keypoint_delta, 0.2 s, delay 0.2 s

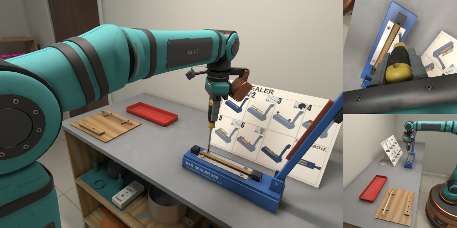R 146 299 641, -1 100 -1, -7 1 100, 31. Base. Camera 518, 1 42 91, 100 -2 0

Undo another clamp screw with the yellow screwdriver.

R499502502517501540487500456 B500500500
